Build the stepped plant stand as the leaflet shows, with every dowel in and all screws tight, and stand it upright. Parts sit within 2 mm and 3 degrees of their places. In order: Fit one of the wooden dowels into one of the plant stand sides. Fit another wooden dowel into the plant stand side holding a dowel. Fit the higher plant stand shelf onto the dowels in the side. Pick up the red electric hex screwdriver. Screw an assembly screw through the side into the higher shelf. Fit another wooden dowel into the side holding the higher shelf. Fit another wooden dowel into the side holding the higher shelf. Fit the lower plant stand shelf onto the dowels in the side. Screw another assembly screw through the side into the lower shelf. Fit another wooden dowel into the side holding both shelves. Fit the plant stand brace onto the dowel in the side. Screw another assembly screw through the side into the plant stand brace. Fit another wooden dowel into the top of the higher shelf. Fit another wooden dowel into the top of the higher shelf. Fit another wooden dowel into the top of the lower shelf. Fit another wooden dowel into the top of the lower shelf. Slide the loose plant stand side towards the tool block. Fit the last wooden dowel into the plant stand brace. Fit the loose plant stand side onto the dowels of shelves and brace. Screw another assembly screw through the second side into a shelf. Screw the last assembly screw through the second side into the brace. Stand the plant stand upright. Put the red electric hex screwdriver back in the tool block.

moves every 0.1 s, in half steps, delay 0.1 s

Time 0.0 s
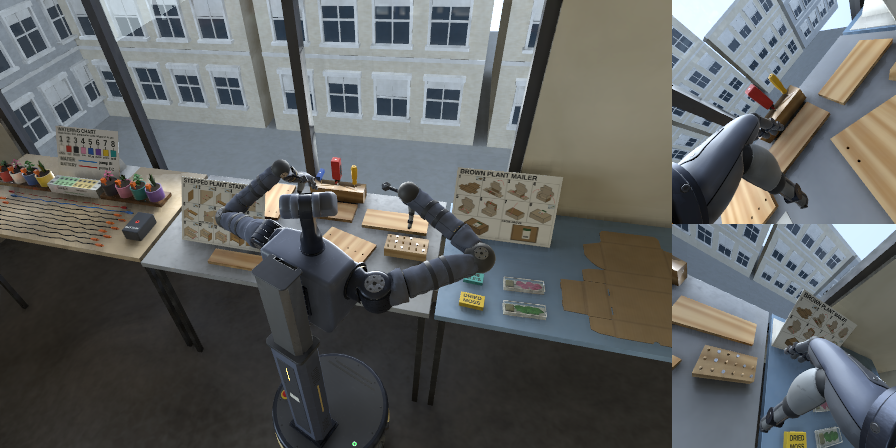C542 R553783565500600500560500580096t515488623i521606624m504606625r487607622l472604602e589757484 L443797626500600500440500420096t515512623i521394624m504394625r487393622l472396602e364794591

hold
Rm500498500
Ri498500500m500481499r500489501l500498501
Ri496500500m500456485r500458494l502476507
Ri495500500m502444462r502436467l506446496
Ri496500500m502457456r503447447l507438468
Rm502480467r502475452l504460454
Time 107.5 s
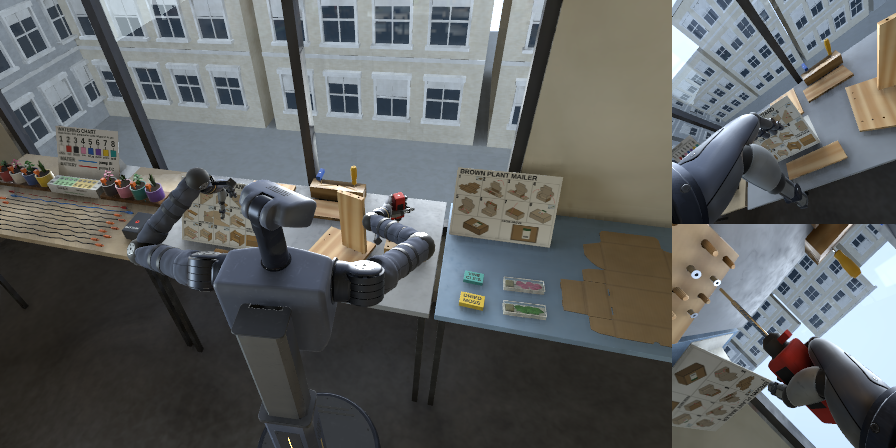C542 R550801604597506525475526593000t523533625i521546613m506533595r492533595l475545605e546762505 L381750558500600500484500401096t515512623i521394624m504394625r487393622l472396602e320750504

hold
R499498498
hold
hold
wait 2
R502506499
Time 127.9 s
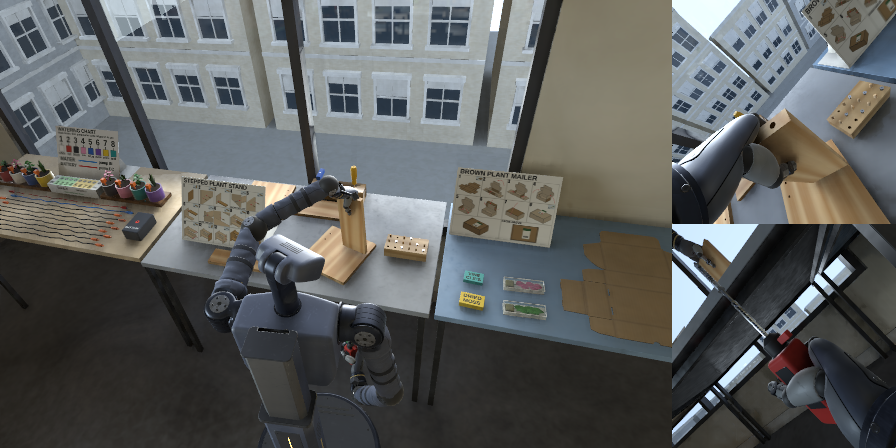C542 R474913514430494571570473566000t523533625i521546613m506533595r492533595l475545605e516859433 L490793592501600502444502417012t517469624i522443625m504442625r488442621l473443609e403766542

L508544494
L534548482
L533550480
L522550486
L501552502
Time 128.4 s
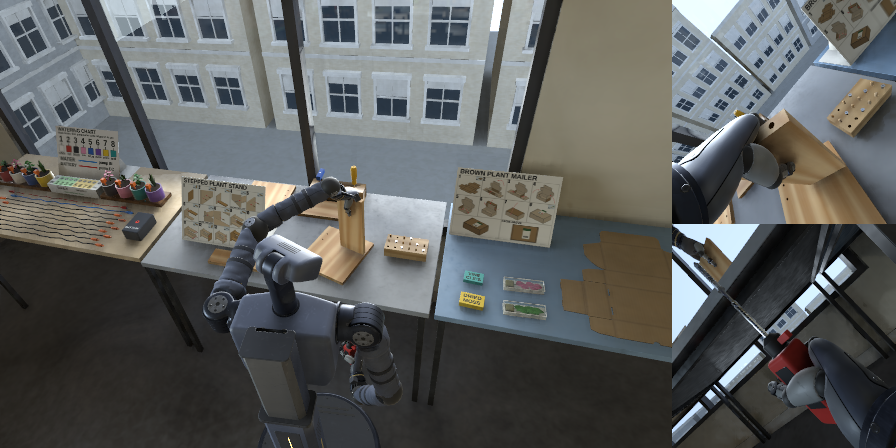C542 R473913514430494571570473567000t523533625i521546613m506533595r492533595l475545605e516859433 L491794591499600502445501417012t514469624i522443625m504442625r488442621l471443609e406766541

R504502502 L481552515
L479552516
L486552511
R498500504 L506554498
L528556484
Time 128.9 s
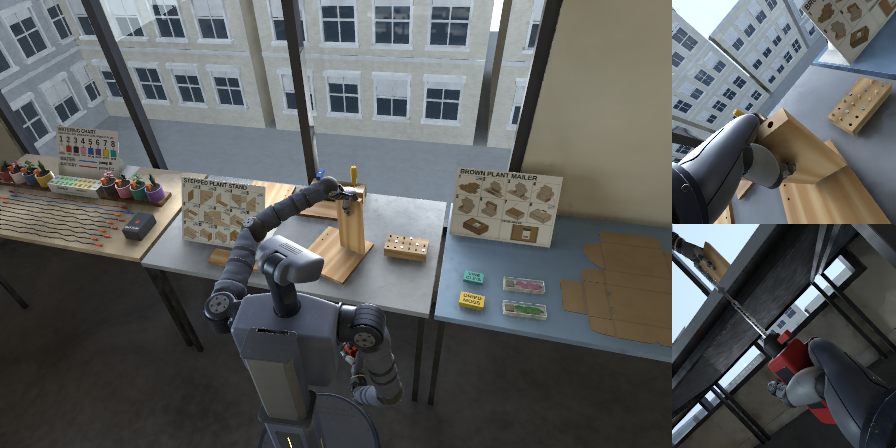C542 R474913514430494571570473566000t523533625i521546613m506533595r492533595l475545605e516859433 L490795592500600502444501417012t515470624i522443625m504443625r488442621l471443609e404767542

L531556481
L522556486
L502556499
L481554515
R504500502 L479554516
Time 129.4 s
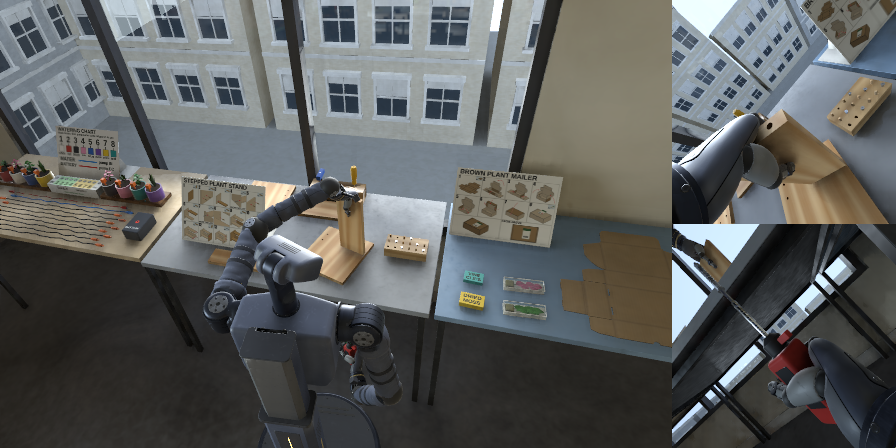C542 R473913514430494571570473566000t523533625i521546613m506533595r492533595l475545605e516859433 L490795591500600501444501417012t514470624i522443625m504443625r488442621l471443609e405768542

hold
R498502504 L504554499
L526554485497496500500
L528554481
L522554486
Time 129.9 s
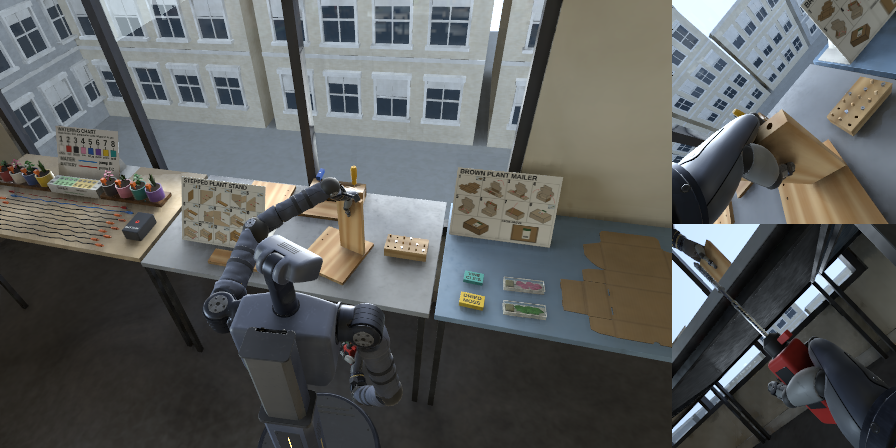C542 R473913514430494571570473566000t523533625i521546613m506533595r492533595l475545605e516859433 L491795591499600501445500416012t513470624i522443625m504443625r488442621l470443609e406768541

L503554498
L481554515
R504502502 L478554517
L484554512
L504554499
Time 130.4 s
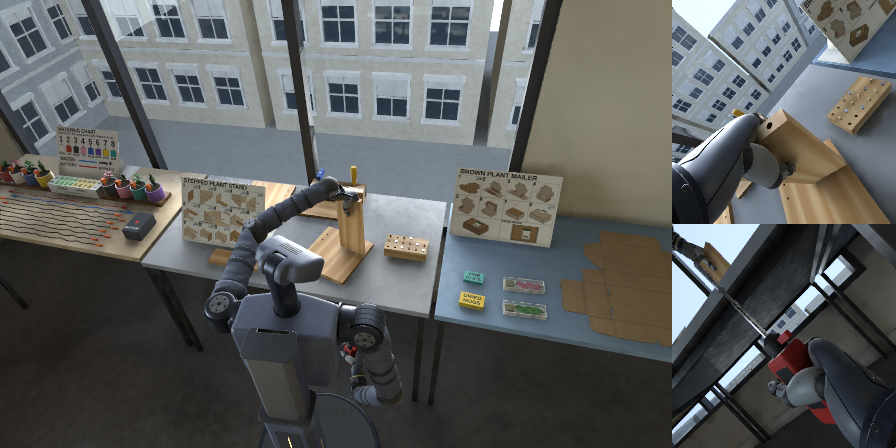C542 R474913513430494571570473566000t523533625i521546613m506533595r492533595l475545605e516859433 L490795592499600501444500417012t515470624i522443625m504443625r488442621l471443609e404768542

R496500505 L526556485
L528556481
L522556486
R506502501 L503556500
L481556515
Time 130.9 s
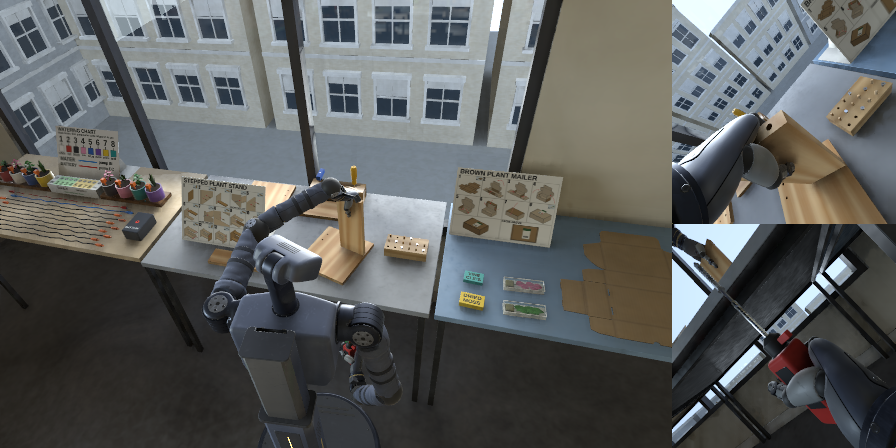C542 R473913514430494571570473566000t523533625i521546613m506533595r492533595l475545605e516859433 L491796591499600501445500417012t513470624i522443625m504443625r488442621l470443609e406768541

R504502502 L478556517
L484556512
L503556500
R498502507 L525556486
L529556482
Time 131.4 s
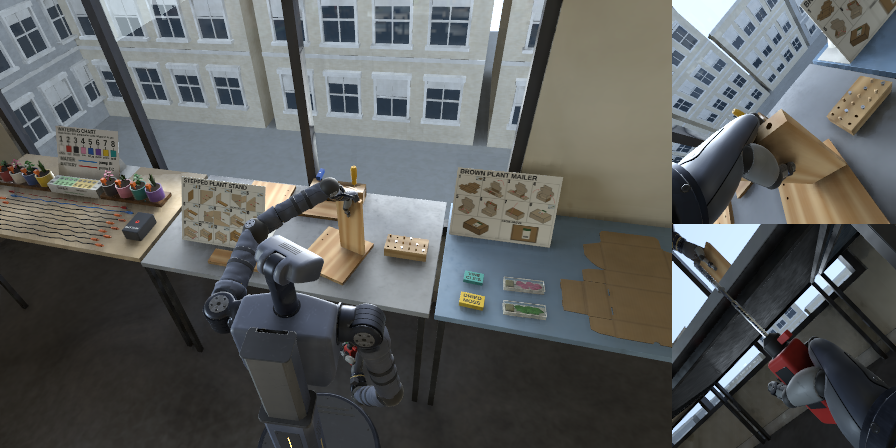C542 R473913514430494571570473566000t523533625i521546613m506533595r492533595l475545605e516859433 L491796591499600501445500417012t513470624i522443625m504443625r488442621l471443609e406769542

L522556486
L502556499
R504502499 L481554515
L478554517
hold
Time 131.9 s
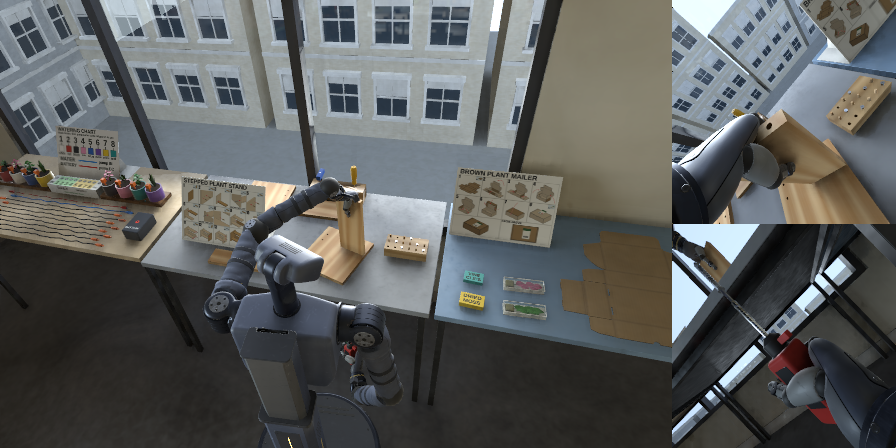C542 R474913513430494571570473566000t523533625i521546613m506533595r492533595l475545605e516859432 L490796592499600501444500417012t514470624i522443625m504443625r488443621l471443609e405770542

L504556499
R498502507 L525556486
L527558482
L522556486
L503556498
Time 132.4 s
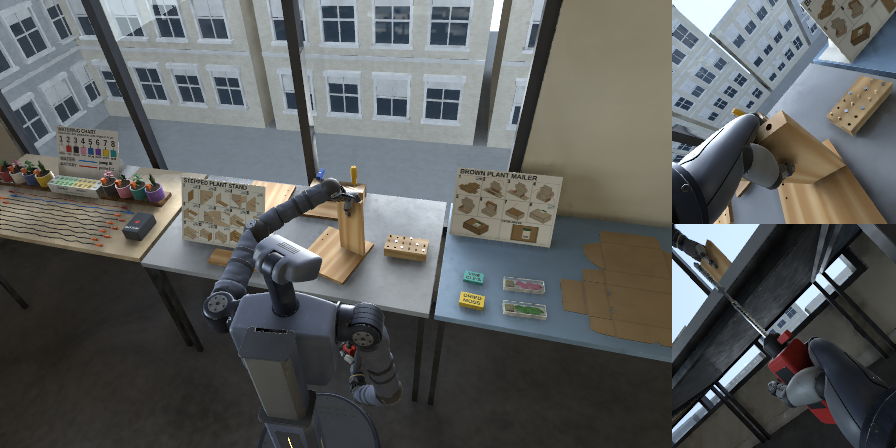C542 R473913514430494571570473567000t523533625i521546613m506533595r492533595l475545605e516859433 L491796591499600501445500416012t513470624i522443625m504443625r488442621l470443609e407769541

R506502501 L481556515
L478554517
hold
L503554500
R496502505 L523556484
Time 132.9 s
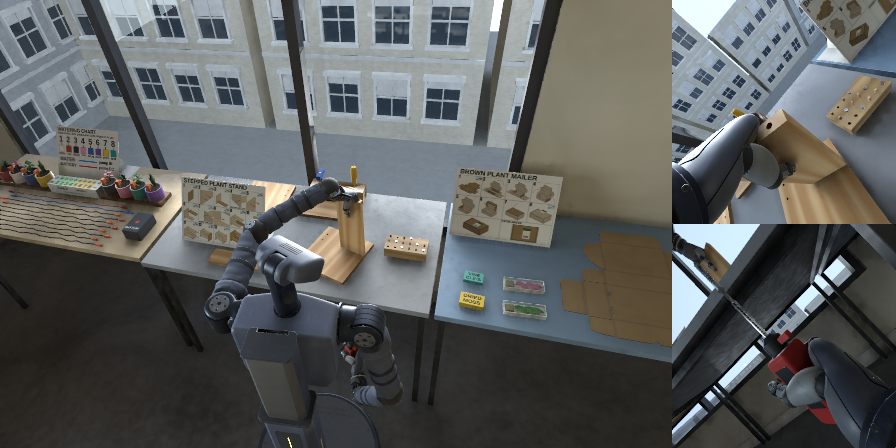C542 R474913513430494571570473566000t523533625i521546613m506533595r492533595l475545605e516859432 L490796591499600501444500417012t514470624i522443625m504443625r488443621l471443609e405770542

L528556481
hold
L512556493
R506502501 L503556500498500497500
L501556502
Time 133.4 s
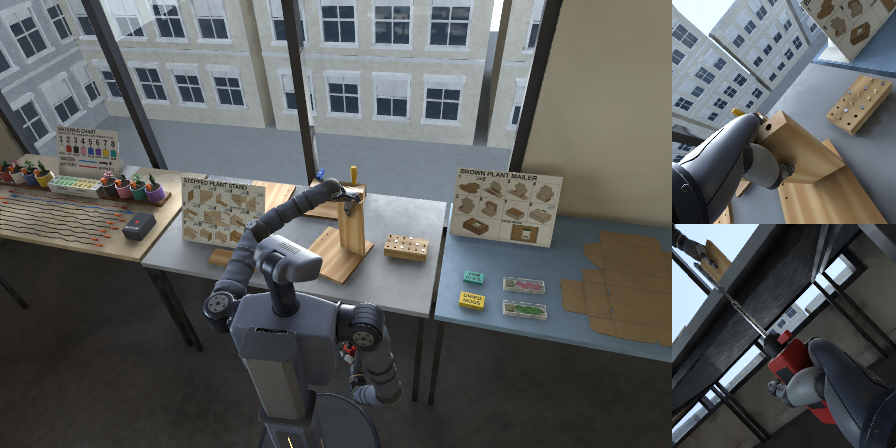C542 R473913514430494571570473566000t523533625i521546613m506533595r492533595l475545605e516859433 L491796591499600501444500417012t513470624i522443625m504443625r488442621l470443609e406770542

hold
hold
L502538499
L503522498t508453473i497526486m501512493r501505498
R500500503 L505504496t510449468i497530484m501515492r501506498l502502500
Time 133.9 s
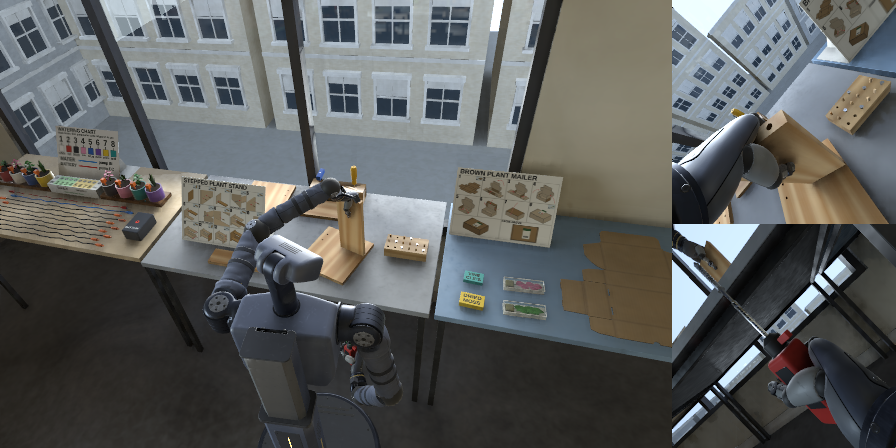C542 R474913514430494571570473566000t523533625i521546613m506533595r492533595l475545605e516860432 L491796591498600500444499417012t513470624i522443625m504443625r488442621l471443609e406770542

L503490488499502496500t510447466i497532483m501517492
L504488459502512496500
L503490435502520496500t510447465m499517491l502503499
L500494422500524497500
L499496423499526498500e469504506
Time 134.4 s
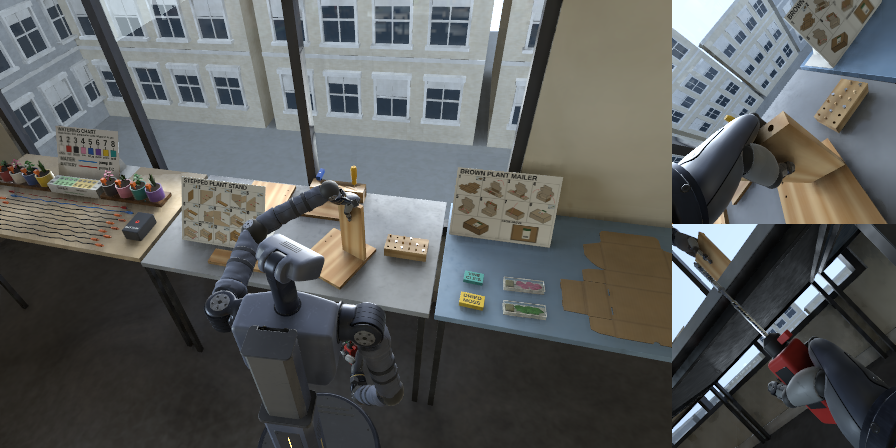C542 R474913514430494571570473566000t523533625i521546613m506533595r492533595l475545605e516859432 L492795580499600501434500425011t513470624i521443626m501443625r488443621l472444609e401772543

L499496423499526498500
L500494424499526498500
L499496430500526500500i498533482r500505498l500501500
L498496441500526500500
L496496455500526500500
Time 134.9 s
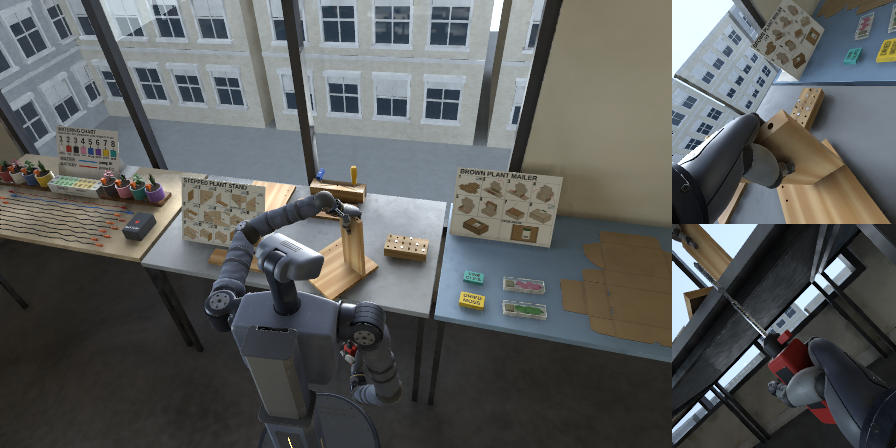C542 R473913514430494571570473566000t523533625i521546613m506533595r492533595l475545605e515859433 L492795561500600501417501444011t514469624i521443626m501444625r487444621l472445609e395774544

L494496466498526501500i498533481r501506498l499502500
L494494472498526501500
L495496474500526500500l502502499
L492496470500526500500t508447465l502503499
L491496469500528500500
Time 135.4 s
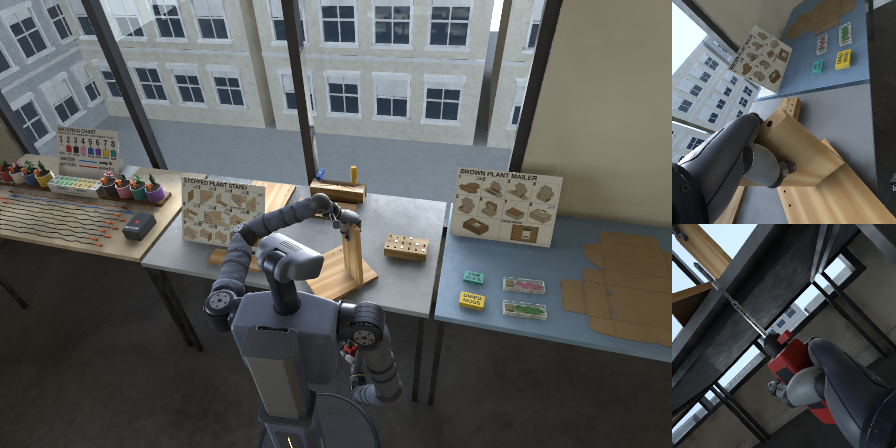C542 R473913514430494571570473566000t523533625i521546613m506533595r492533595l475545605e515859433 L490795553500600500406500465011t516469624i521443626m501445625r488446620l473447608e393777544

L488496469500528500500i498534480l500501500
L488496469500526500500
L487496470500526500500
L487496470500528500500t505446465i498535480r500501500e491504502
L487496470500528500500e491502502
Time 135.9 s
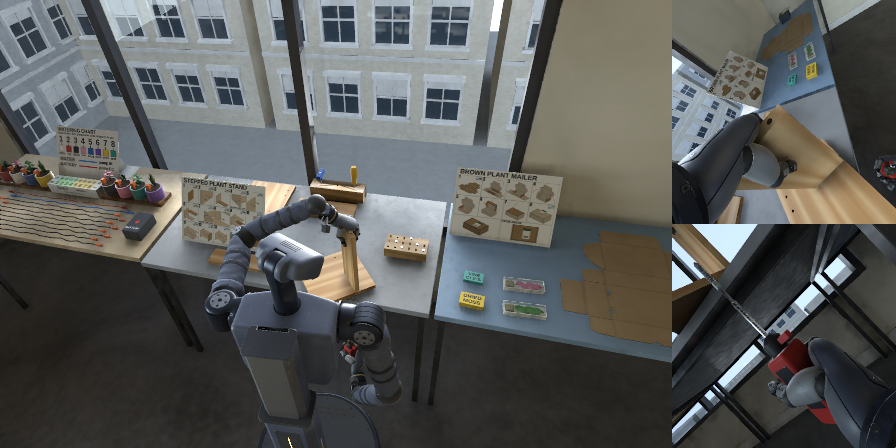C542 R473913514430494571570473566000t523533625i521546613m506533595r492533595l475545605e515859433 L487795545500600500401499490010t518469624i521442626m501446624r488448620l473449608e391779544

L487496470502528499500
L485494471502528499500t502447465r501504498
L484494472499528498500
L482496473499528498500
L482498473500528500500
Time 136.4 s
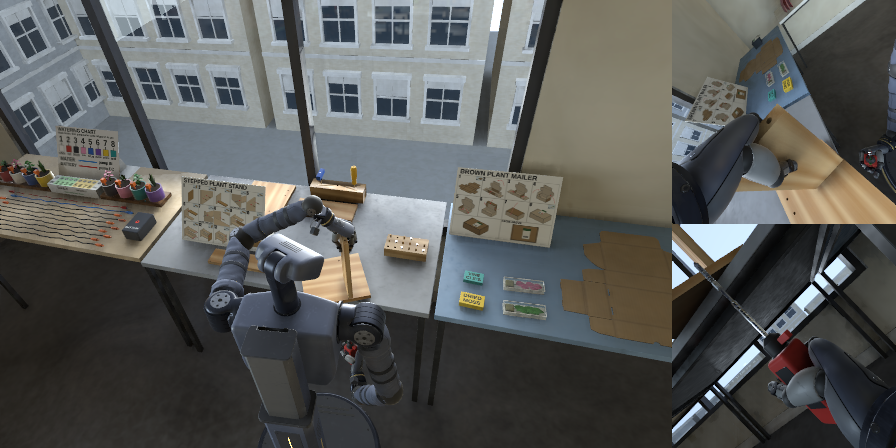C542 R473913514430494571570473566000t523533625i521546613m506533595r492533595l475545605e516859433 L483795538500600500401500515010t518469624i521442627m501447624r488449619l473449608e389782544

L483496475500528500500
L483494475502528499500t500447465i498536479r500502500
L480496475502528499500
L480496475500528500500
L480496477500528500500t500447465m504514492r501504498
